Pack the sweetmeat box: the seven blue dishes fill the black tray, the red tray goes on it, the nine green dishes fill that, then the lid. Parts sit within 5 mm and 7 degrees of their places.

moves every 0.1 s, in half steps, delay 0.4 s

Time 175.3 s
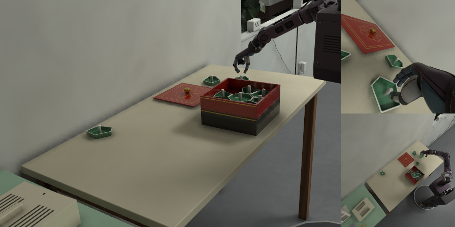C524 R571651718495600502409494542019t513523604i520555605m505555606r492534555l482533550e648578681

hold
R498496499
hold
R500498497
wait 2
R500510497
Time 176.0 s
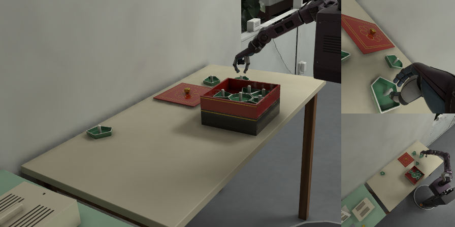C524 R570650718495600502409494542019t513523604i520555605m505555606r492534555l482533550e647578681

R500524497500500497500
R500528497
R502526497500500500500
R502518497
R501512498
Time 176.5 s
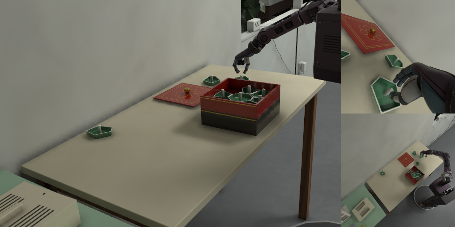C524 R570653718495600502409495542019t513523604i520555605m505555606r492534555l482533550e646580681

hold
hold
hold
Rt500505500i500495500m500494500
